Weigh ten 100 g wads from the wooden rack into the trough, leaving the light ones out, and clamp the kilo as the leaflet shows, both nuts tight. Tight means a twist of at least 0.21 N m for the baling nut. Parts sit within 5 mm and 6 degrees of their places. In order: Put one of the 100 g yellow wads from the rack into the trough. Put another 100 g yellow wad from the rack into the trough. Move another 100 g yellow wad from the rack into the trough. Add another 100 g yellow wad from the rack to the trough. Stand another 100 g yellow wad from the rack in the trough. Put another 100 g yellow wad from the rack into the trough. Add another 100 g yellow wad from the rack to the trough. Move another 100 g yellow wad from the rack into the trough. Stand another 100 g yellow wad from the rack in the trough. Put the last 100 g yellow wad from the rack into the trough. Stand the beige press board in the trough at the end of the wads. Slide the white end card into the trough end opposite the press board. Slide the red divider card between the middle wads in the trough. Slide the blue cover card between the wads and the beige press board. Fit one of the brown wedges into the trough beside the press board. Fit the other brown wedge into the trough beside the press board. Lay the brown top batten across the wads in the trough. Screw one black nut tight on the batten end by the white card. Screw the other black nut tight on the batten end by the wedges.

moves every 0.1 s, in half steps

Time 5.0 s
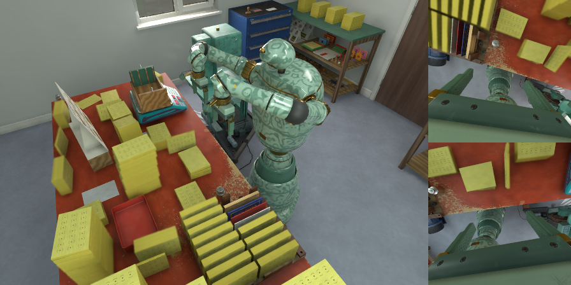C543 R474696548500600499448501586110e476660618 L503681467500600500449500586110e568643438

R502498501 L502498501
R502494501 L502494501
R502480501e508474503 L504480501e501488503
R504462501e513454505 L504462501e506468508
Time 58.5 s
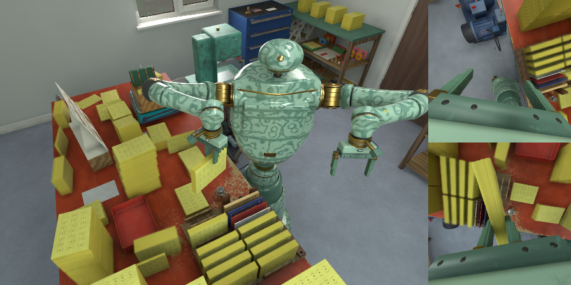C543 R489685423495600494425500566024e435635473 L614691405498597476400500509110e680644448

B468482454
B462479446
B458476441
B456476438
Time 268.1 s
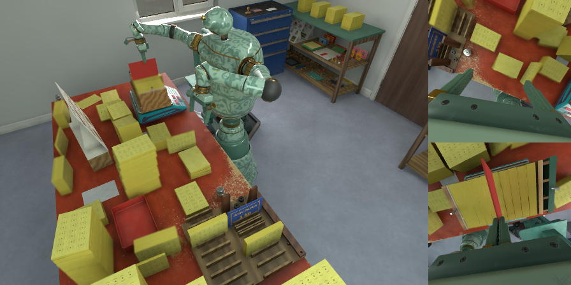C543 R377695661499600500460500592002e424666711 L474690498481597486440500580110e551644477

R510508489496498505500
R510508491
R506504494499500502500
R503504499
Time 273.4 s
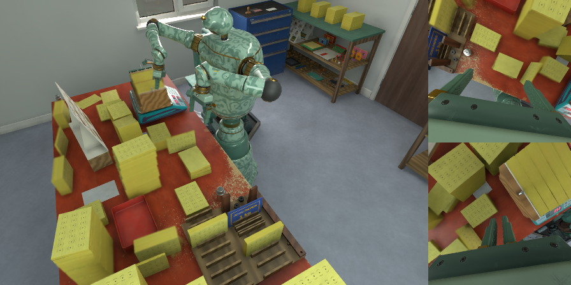C543 R403711603475597499498501600013e401643673 L474691498481597486439500580110e551644477

R500500500 B501504505
B503511514
B505518525
B506526535
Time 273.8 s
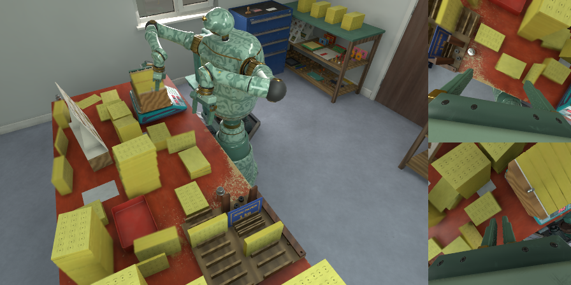C543 R405711595475597498494501600013e400643664 L480690493482597484436500577110e558644475

B508534544
B509540553
B510545560
B511551567
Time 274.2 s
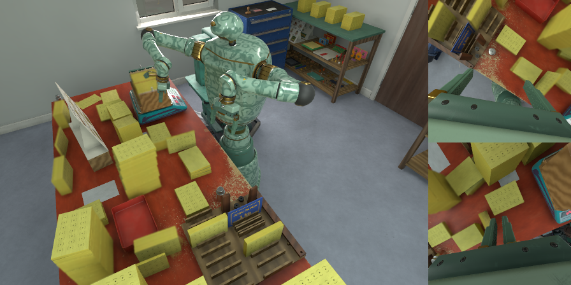C543 R416711562476597494479501598013e400643629 L506690473484597482425500566110e586644467

B512555572
B512559577
B512560579
B512561580
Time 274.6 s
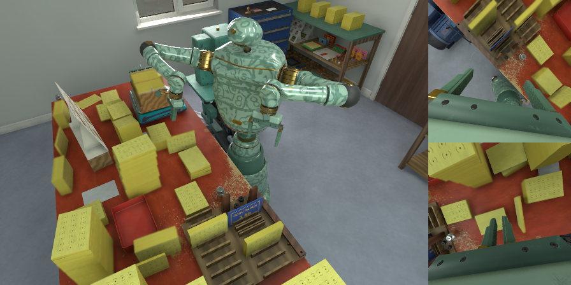C543 R441711517478597489457500590013e411643580 L549691450488597479412500548110e628644463

B513562580
B513561579
B512558576
B511555572
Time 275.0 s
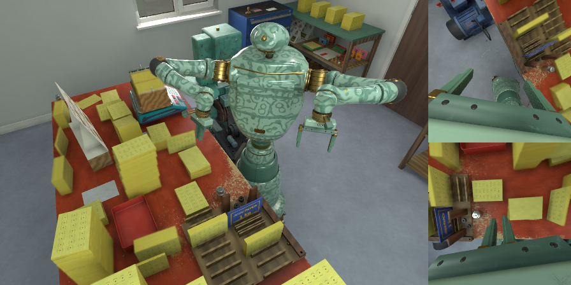C543 R473711482480597485439500580013e433643531 L593691439493597477404500528110e672644469

B510550566
B510545560
B509539552
B508533543
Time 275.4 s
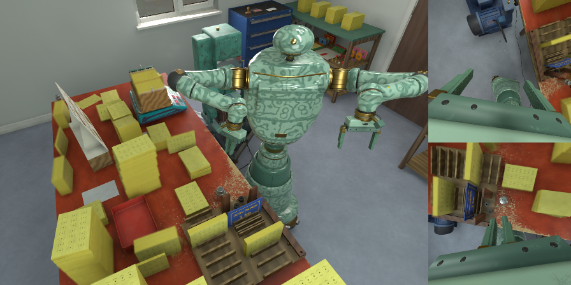C543 R512711454484597481424500565013e458643499 L638691438498597476400500508110e704644482

B506525533
B504518524
B503510513
hold
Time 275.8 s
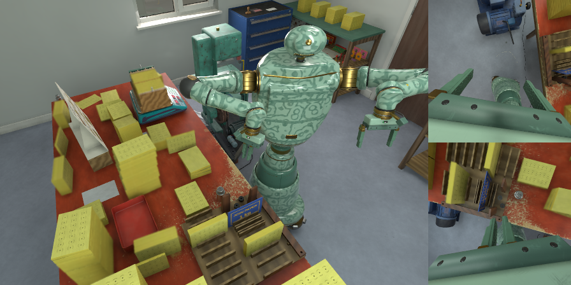C543 R527711447485597480419500559013e470643487 L654691440499597476400499500110e717644488

hold
hold
hold
hold
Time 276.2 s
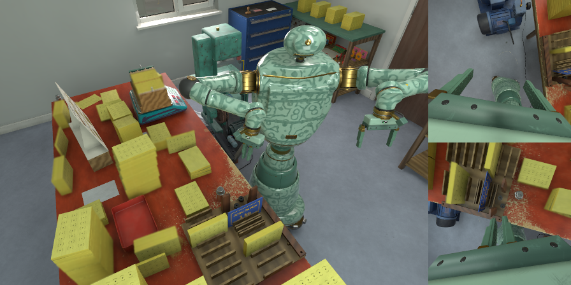C543 R527711446486597480419501559013e470643487 L653690440500597476400500500110e717644488

hold
hold
hold
hold
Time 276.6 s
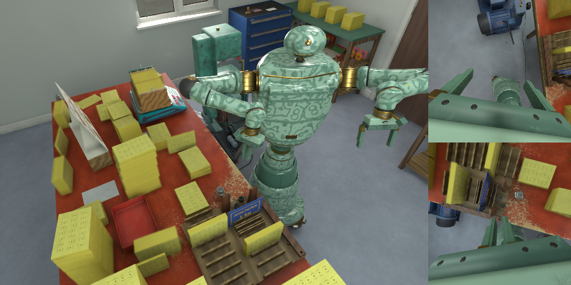C543 R527711447486597480419501559013e470643487 L653690440500597476400500500110e717644488

hold
R501532473504514495506
R504564446510526489500
R504578434511532487500
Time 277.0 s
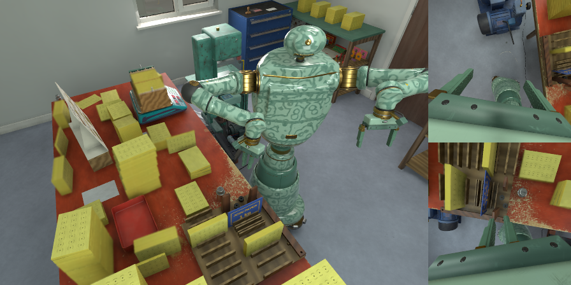C543 R527720439488598486427501569019e472646483 L653690440500597476400500500110e717644488

R505576432511532487500
R506574434511532487500
R506574434509532486500
R506576434509532486500
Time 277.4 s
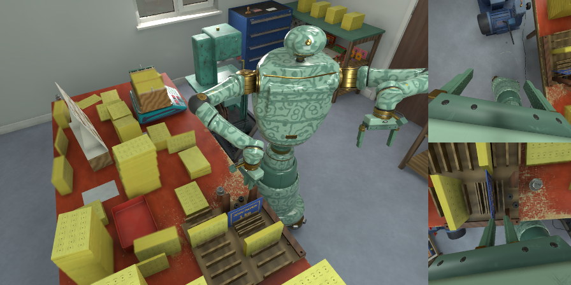C543 R528734426494600496444500583019e479655473 L653690440500597476400500500110e717644488

R504572438508530488500
R503544461503518492500
R503514486
R501498498498502499500
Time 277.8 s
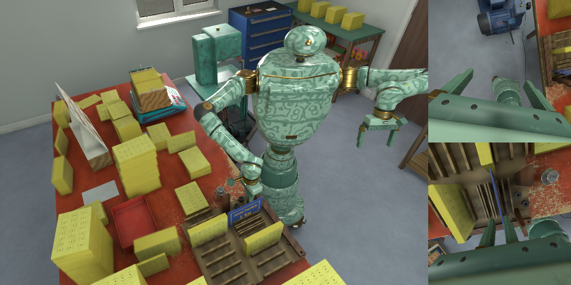C543 R529744418500600500456500590019e484662468 L653690440500597476400500500110e717644488

hold
R500500500
hold
hold
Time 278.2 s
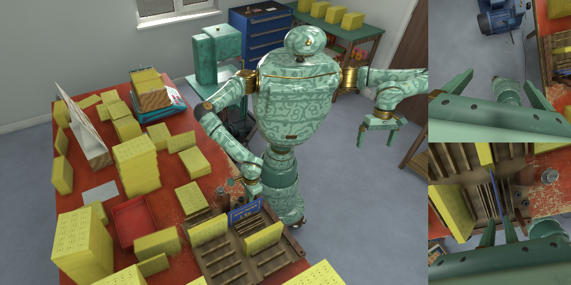C543 R529744418500600500456500590019e484662468 L653691440500597476400500500110e717644488

R499498504
hold
hold
hold
R503538499
